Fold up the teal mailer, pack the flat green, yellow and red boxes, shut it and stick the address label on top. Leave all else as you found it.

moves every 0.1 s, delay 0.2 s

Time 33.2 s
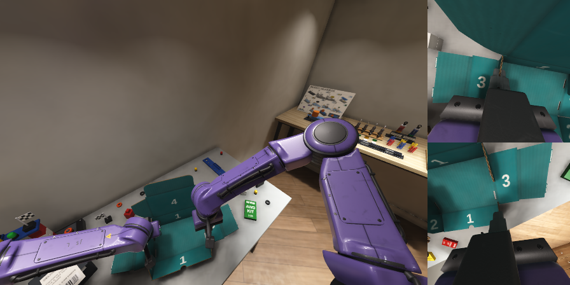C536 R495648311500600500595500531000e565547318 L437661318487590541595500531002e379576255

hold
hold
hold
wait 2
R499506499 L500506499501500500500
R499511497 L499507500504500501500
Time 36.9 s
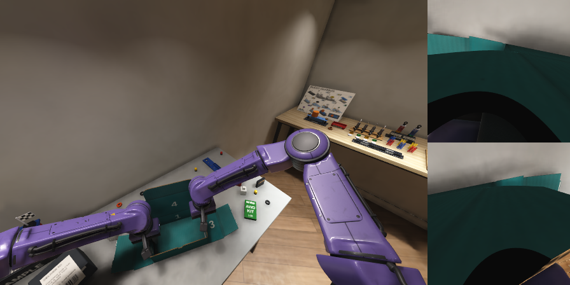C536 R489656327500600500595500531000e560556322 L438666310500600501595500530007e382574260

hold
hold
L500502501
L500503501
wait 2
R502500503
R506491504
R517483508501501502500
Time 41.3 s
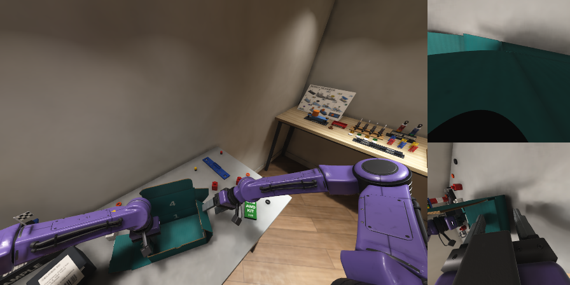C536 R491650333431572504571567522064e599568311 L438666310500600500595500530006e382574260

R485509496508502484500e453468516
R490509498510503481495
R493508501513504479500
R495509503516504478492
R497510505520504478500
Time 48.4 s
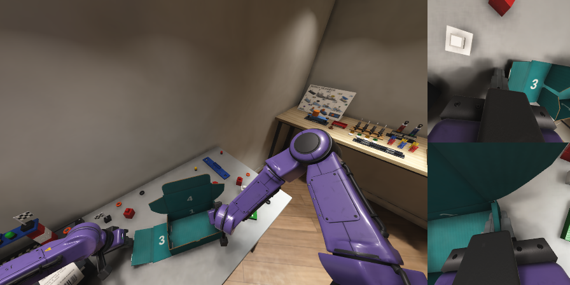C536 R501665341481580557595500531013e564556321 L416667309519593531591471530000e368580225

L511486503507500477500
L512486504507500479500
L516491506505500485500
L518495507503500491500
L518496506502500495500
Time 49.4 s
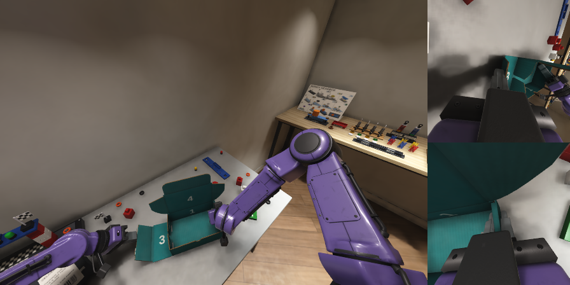C536 R502665342482580557595500531013e564556321 L428659313552575542573436524000e368581221

L521485507501500499529
L526488508501500498524
L533490510501500497500
L538493512
L542496513
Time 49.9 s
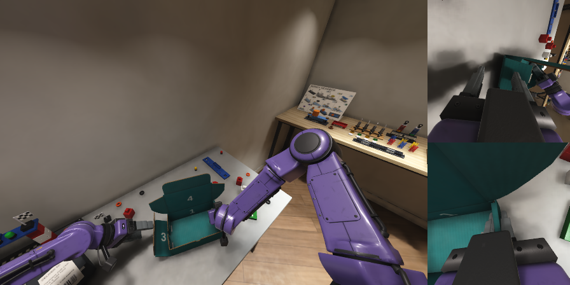C536 R502665342482580557595500531013e564556321 L436652316553573542572435524063e368580226

L542499513
L534503511499500505500e511495538
L524506507498499511500
L514508505498498518500
L509508503498497522494
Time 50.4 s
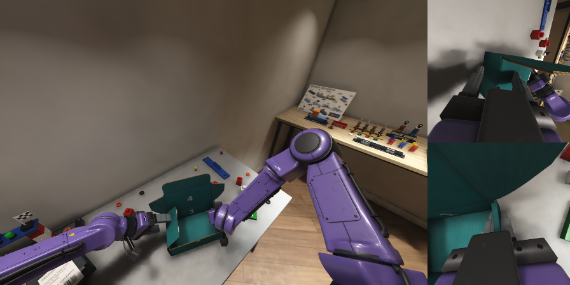C536 R502665341482580557595500531013e564556321 L453651321550576542574437524063e372578241

L505509504499497525500
L502509504501496527494
L500510505503496530500
L498510505505495531495e535491543
L496510506507496531500
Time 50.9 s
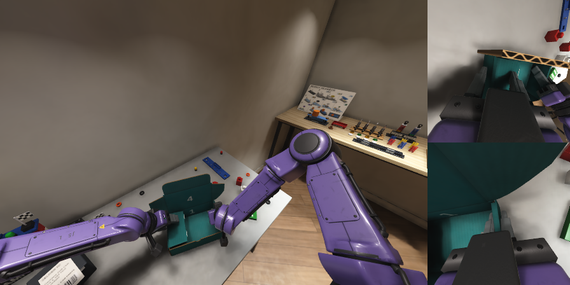C536 R501665341481580557595500531013e564556321 L456655323522588543589464528052e382572258

L494512506508497530492
L492517505509499524500
L490521504508500518490
L490519502505500511500
L492513500502500508500
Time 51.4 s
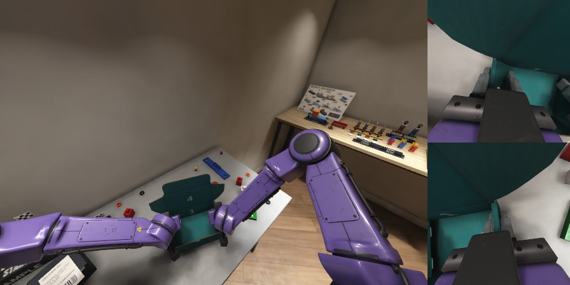C536 R501666342482580557595500530013e563556321 L454660325482583553595501531031e396572273

L494505499
L496501499499500502479
hold
hold
L499504500
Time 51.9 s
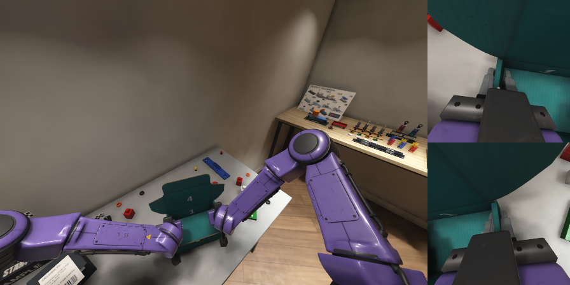C536 R502666342482580557595500531013e564557322 L451664325476579556595508530015e398573274

L500506500
L500509500
L499511500
L499513501
R499500500500499500500 L499513501
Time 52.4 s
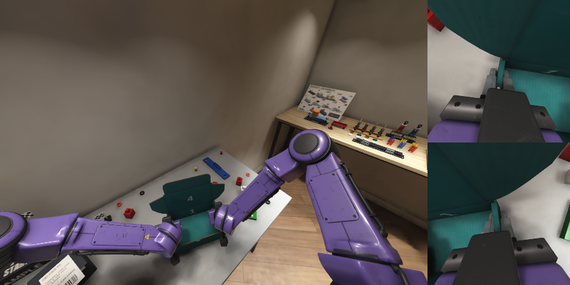C536 R502666342482580557595500530013e563557322 L451665326476580556595507530015e398573275

L499512502499499502504
L499513502
L498513503
L498513503e505510504
L498514503e505511504
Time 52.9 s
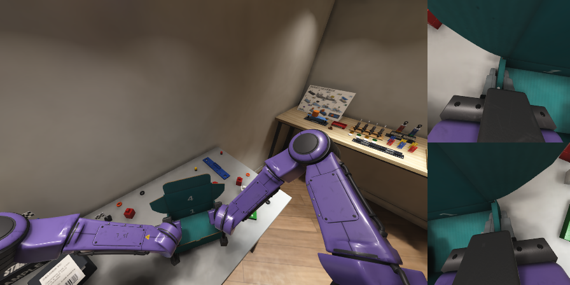C536 R502666342482580557595500530013e563557322 L451666326477580555595507530015e398574275

L498514504500499503510
L498514504500499503506
L498513505
L498513505
hold
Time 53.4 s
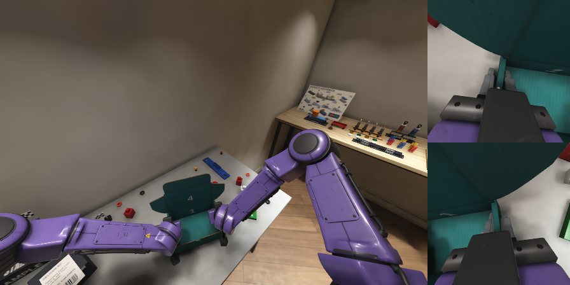C536 R502666343482580557595500530013e563557323 L451667326477582553595508529021e398575276

L498509505
L498506504
L499503503
L499501502
L499501502
hold
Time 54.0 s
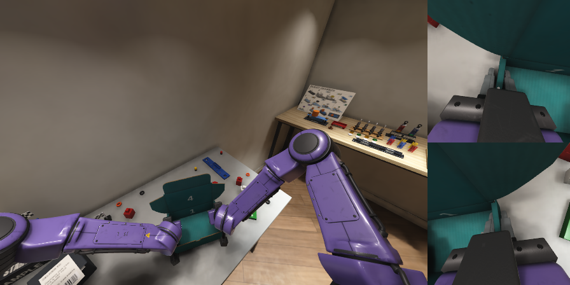C536 R502666342482580557595500530013e563556322 L451667325477582553595508529021e398574275

L500502502
hold
hold
L501500502503500497505
R499500499 L501495500503500493500
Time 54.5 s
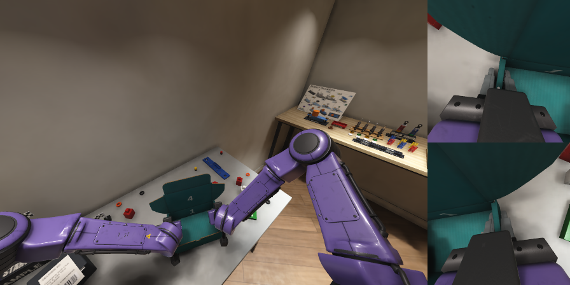C536 R502666342482580557595500531013e563556322 L451666325475581554595509530021e399574275

R497500496500499500500 L501485492501499492500
R495500491500498500500 L499475481496498493500
R492500482500497500500 L497465469489497494500e478475478
R489500475500496500500 L495461461483497493500
R485500468500496500500 L500460457480496493500
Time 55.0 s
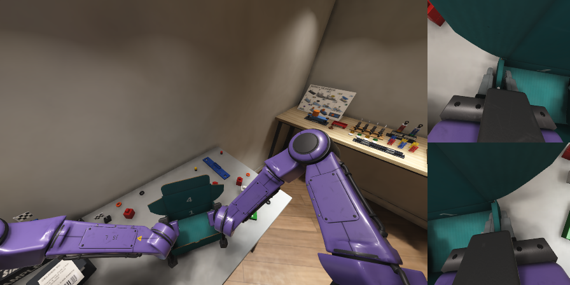C536 R500665339481580556595500532013e563557321 L451659320483584551595500532026e393569269

R483500465500495500500 L506464457480495493500
R483500465500495500500 L505475460485495495500
R486500469500495500500 L499488464492496497500e490490484
R489500476 L494497470497497499500e489498485
R491500483500498500500 L494500478499497500500
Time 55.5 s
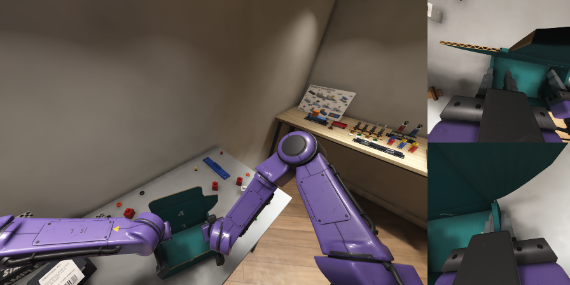C536 R493666325477580555592500539013e555559322 L451645302488595529593500538026e386558260

R494500490 L496500488
R498500496500499500513
L500500499
hold
hold
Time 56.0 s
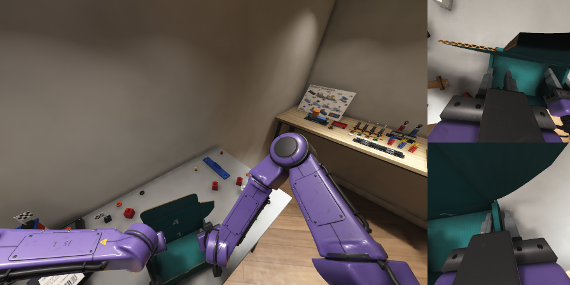C536 R491665320476580555591500541026e552559322 L450645297488595528592500540026e385558257

R500498499
R501488496498501499500
R503476493494501498500
R505465492488501495500
R505461491483501492500
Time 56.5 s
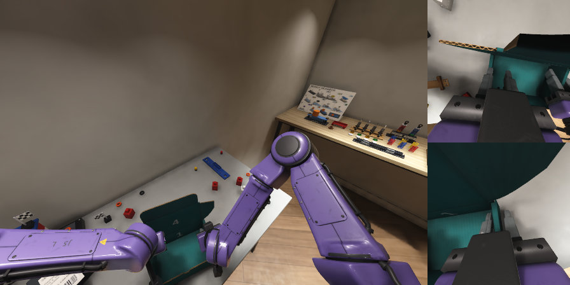C536 R492662319477582553592500540026e553556321 L450645297488595528592500540026e385557257

R502461491480500491500e524460481
R498463491480500492500e520470483
R496474494486500495500e514484490
Re506493495
hold
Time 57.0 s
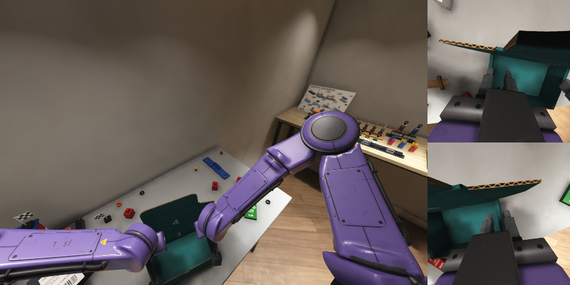C536 R492646316487594530592500540026e563540314 L450645297487595528592500540026e385558257

hold
hold
B499500500
B492500503
B478500507
B462500510
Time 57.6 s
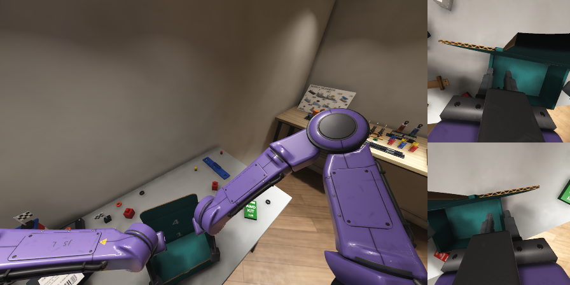C536 R492645315488595528592500540026e563540313 L450645297487595528592500540026e385557256

R501497494500500500500 B448500510
R502497494 B440500513
B437500516
B440500516
B448500515
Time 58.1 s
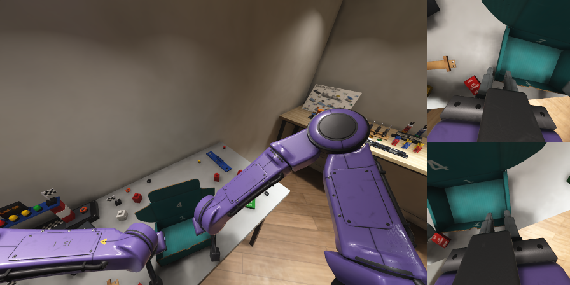C536 R492645315488595528592500540026e563540312 L450645297488595528592500540026e385558254

R499501502 B460500512
B475501507
hold
hold
hold
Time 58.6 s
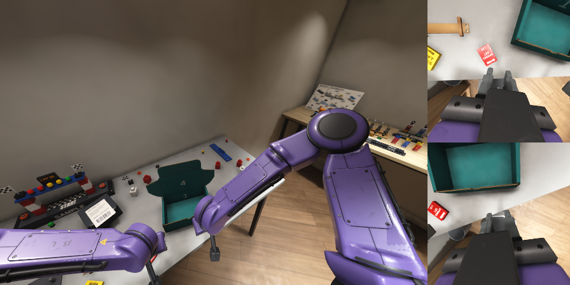C536 R492645316488595528592500540026e563540315 L450645297487595528592500540026e384558259

hold
hold
hold
hold
hold
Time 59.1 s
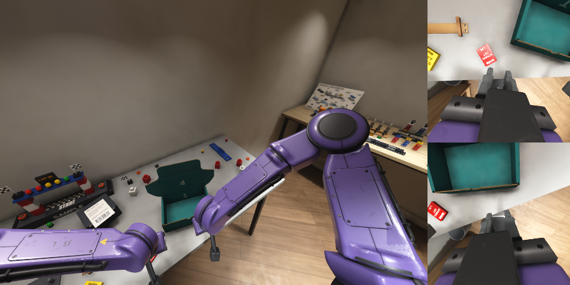C536 R492645315488595528592500540026e563540314 L450645297488595528592500540026e385557257

hold
hold
hold
R507500507500502500540 L492500498499502500540 B500500500
R515500517499505500540 L482500498497504499540
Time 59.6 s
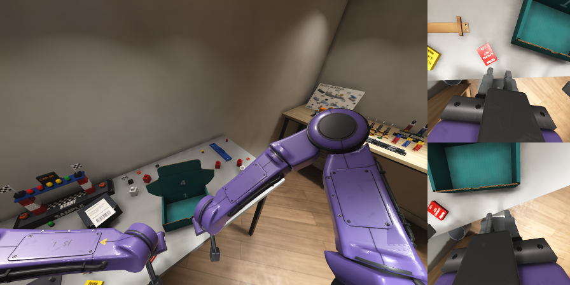C536 R492645315488595528592500540026e563540314 L450645297488595528592500540026e385557257

R529500535498511500540 L463500498494509499528
R541499548497516500540e544509496 L447500496492512498500e465519439
R550499559496519499540e550512493 L434500490490515498500e463525426
R555500563496521499512e548515492 L430500483489516498500e470529421
R557500565496521499500e540515491 L432500472488517499500e479531420
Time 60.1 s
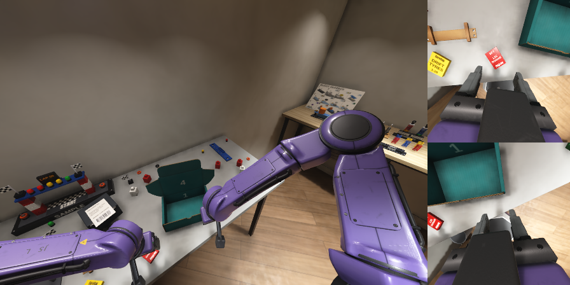C536 R503645328491596527596501527071e577543312 L436645296492597522596501530071e373563237

R557500566496522499500e533515493 L435500462488517499500
R557500566496521499500e525514495 L441500455489516499500
R557500565496521499500e517514498 L447500454490515499500
R555500563497521499500e510513501 L459500462492511499500
R552500560497520499500e503513504 L471501473493508500500
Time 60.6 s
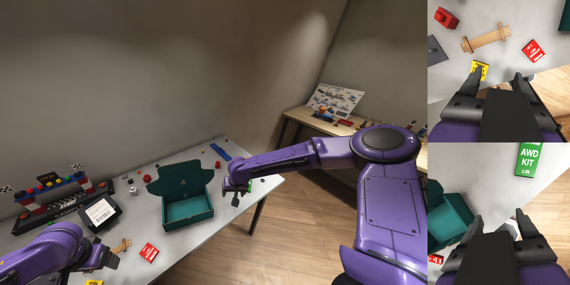C536 R527645356500598521600502495074e591549310 L408645281499600507600501505071e369579202

R541499549498516499500e499510505 L485500487
R529500535498511500500
R515499518
R506499507 L499500499
hold
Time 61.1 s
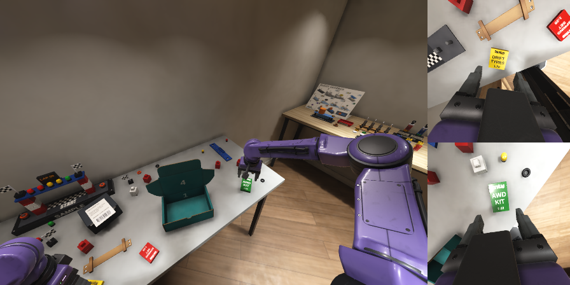C536 R545645378505599516596500471074e592554311 L398645272500600500600500495071e371584193

hold
hold
R501515503500501500497
R501530504
R502544506
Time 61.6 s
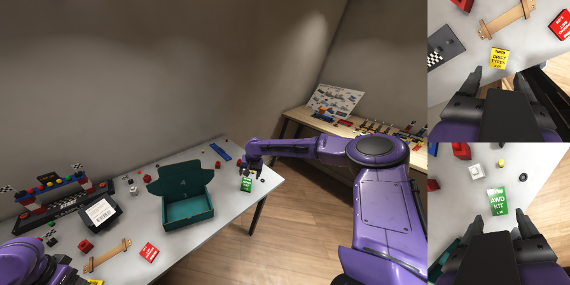C536 R546645379505599516595500470073e592554312 L398645272500600500600500495071e371584193

R502546507e488522513
R502542507e489523512
R502535506501500500500e491519509
R501524504e493514507
R501515502501500500496
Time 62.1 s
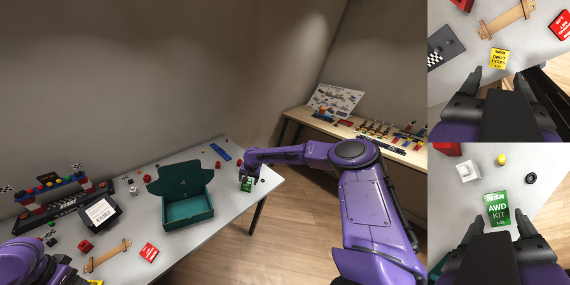C536 R547663381505599516595500469071e586563317 L398645272500600500600500495071e371584193

R500507501
R500503500500500500496
hold
R500500499500500500496
R500499500
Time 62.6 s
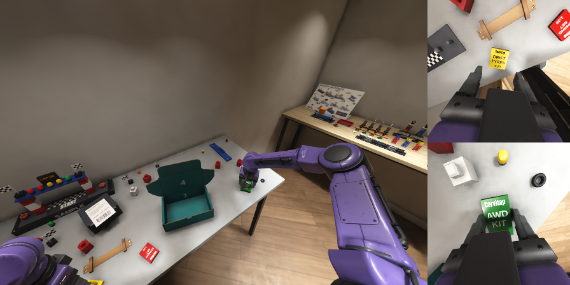C536 R547668382505598516595500469063e585565318 L398645272500600500600500495071e371584193

R500499500500500500496
hold
R500500500500500500496
hold
R500499500500500500496
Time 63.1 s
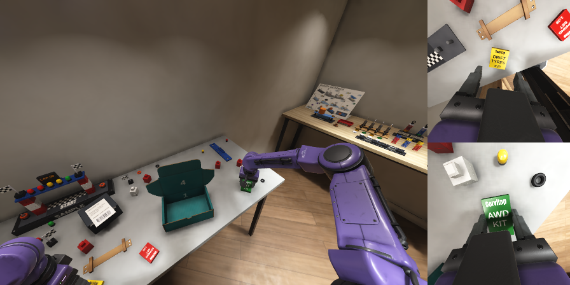C536 R547668382505598517595500469055e585565318 L398645272500600500600500495071e371584193

R500493500500500500505
R500485500
R500469500
R499455499e512480489
R494446494500498500500e513477487
R485446487500496500500e511476486
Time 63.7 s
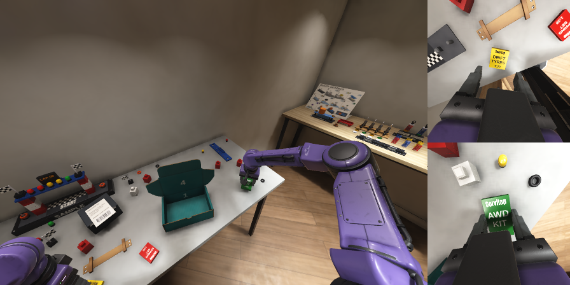C536 R547657382505598517595500469055e587561316 L398645272500600500600500495071e371584193

R470457474500491500500e504476489
R456470463499487500500e496478493
R444482454499483499500e488481498
R439488453499482500500e481484502
R433493457500481500500e472487507
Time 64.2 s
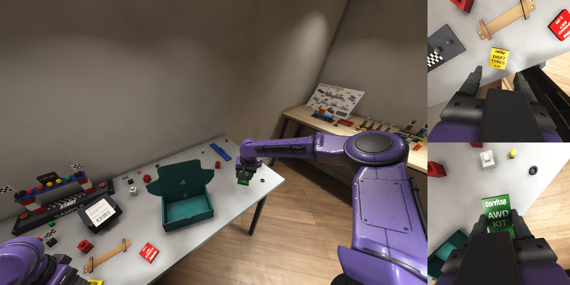C536 R531641369503598518599500486055e589550312 L398645272500600500600500495071e371584193

R430498464500481500500e462491511
R425502472499481500500e452497515
R423504478499481501500e447502515
R423505481499482501500e445507514
R427506482500483501500e447509510
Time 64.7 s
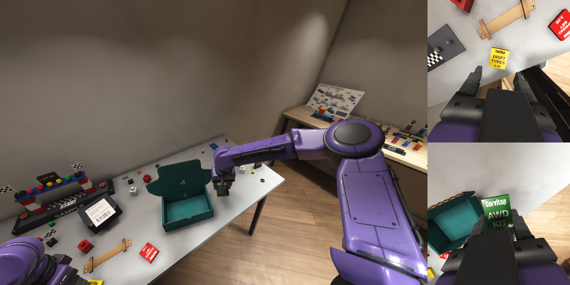C536 R500641355498599517599499514055e572547316 L398645272500600500600500495071e371584193

R442505485500486501500e457510507
R459503490500490501500e471508504
R479501495500495501500
hold
hold
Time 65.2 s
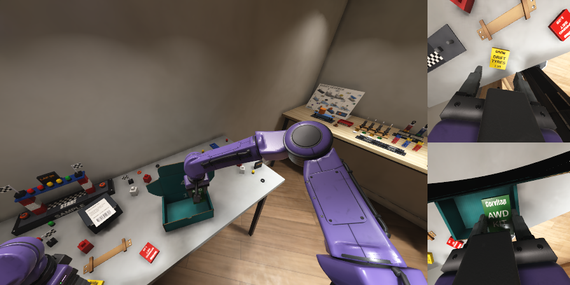C536 R480643350495599516595500531055e555550319 L398645272500600500600500495071e371584193

R500500500
hold
R500502500 L500502500500500500497
R500513500 L500514500
R500527500 L500529500
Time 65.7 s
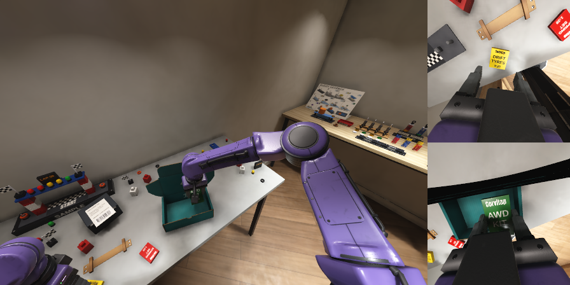C536 R479643349495599516595500531055e554551319 L398645272500600500600500495068e371584193

R500541500e490521507 L500542500
R500548501e489527508 L500547500
R500548500 L500543500
R500542500 L500535500
R501529500 L500524500
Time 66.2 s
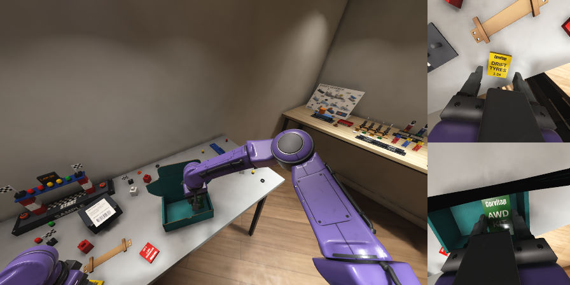C536 R479659349495599516595500530055e550559322 L398662272500600500600500495068e370582197

R500518500 L501515500501501500496
L500508500
L500503500500500500496
L500500500500500500496
L501499500500500500496
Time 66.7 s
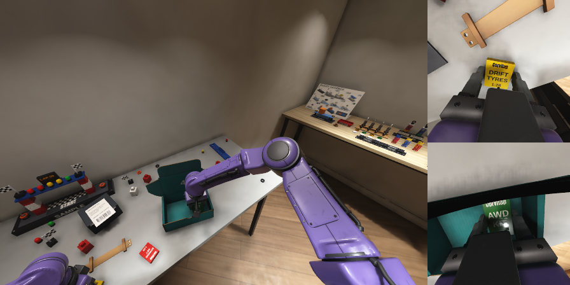C536 R479668350495598516595500531055e547563323 L398669273500600500600500495063e369581201

L501499500500500500496
L500500500500500500496
L500500500500500500496
hold
L500500500500500500496
R500500500500500500510 L500499500500500500505
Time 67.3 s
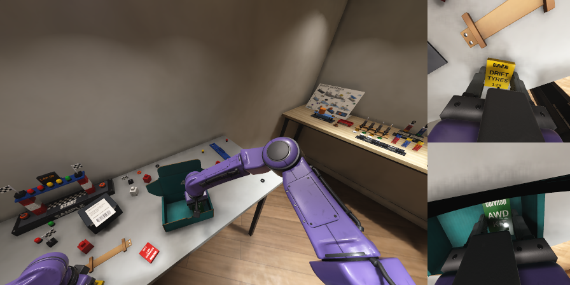C536 R479667350495599516595500531055e547563323 L398669273500600500600500495055e369581201

R500500500500500500509 L500494500
L500485500
R501495500 L500470500
R501488499 L501456500
R500471500e509484497 L505448505500499500500
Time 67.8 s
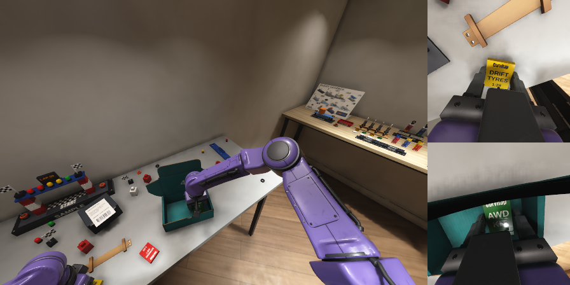C536 R479667350495599516595500531064e547563322 L398664272500600500600500495054e370582198

R500457499e513477495 L512448512500498500500
R500444500e516472493 L525461527500496500500
R501443500500500500496e517472492 L537475541499494500500
R507457501497502502500 L547489552499492500500
R516475500493506505496 L552495557500491499500
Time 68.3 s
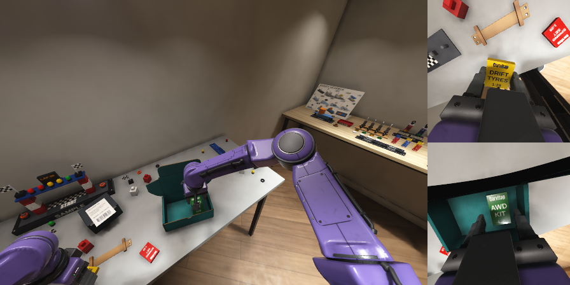C536 R479646350494598517595500531059e553553321 L407645283499600500600501500054e368576207

R532485499486512510496 L555498559501491499500e521465590
R544483498480518515496 L556498560501491499500e529476584
R552479498475522519496 L556498560501491499500e536483578
R553477500472524521496 L556498560501490499500e542489572
R543476505470523520496 L555498560502490500500e546494565
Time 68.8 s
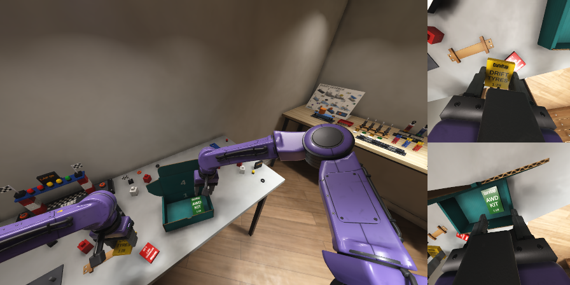C536 R495637349477597495597524506050e575553318 L430643308500600499599501514054e377560246

R531476509468522519496 L554498559501490500500e550499559
R518476514466520518496 L552499558501491499500e553503553
R512476517465520518496 L548499554501492499500e552507545
R509475519465520517496 L539499544502493499500
R508475519465520517496 L528499531
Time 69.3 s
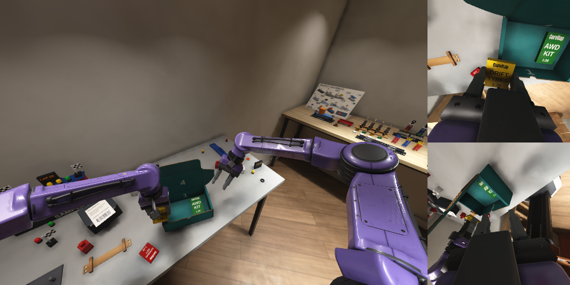C536 R506628353448578467584540463042e593563314 L451643331500600499596501527054e399559272

R505474520465519518496 L515500516501497500500
R499475520465519518496
R487478521465519518496
R475482520465520517496
R466485519466519517500
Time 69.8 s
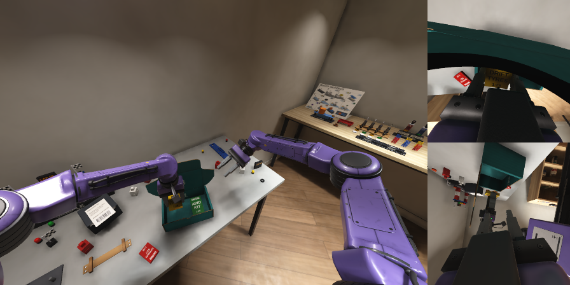C536 R506616363417534455554526420030e591572317 L458643339500600500595500531054e407561278

R464487518469518516500
R469491514475514513500
R478495510483510509500
R487498506490506504500
hold
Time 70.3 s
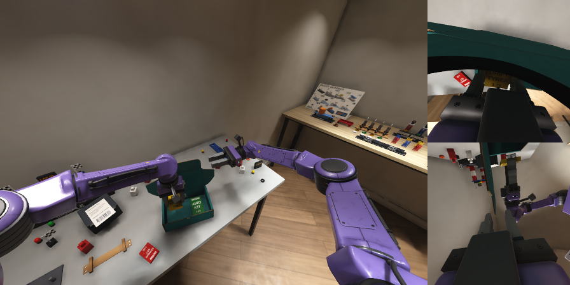C536 R494611369406502467533501406030e586580319 L458643339500600500595500531054e408561278

R498499500499501500500
R500500499
hold
L500502500500500500490
L500513500
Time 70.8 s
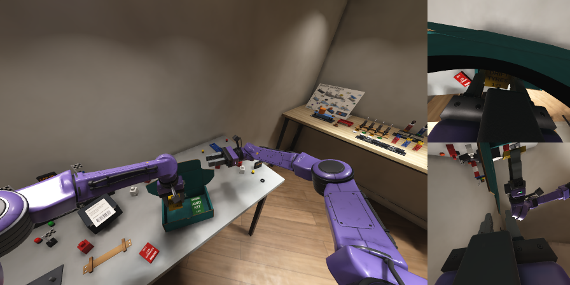C536 R493611370405500469530498405030e585581319 L458643339500600500595500531054e407561278

L500527500
L499542500e502524506
L499548501e503529507
L499549500
L500542500
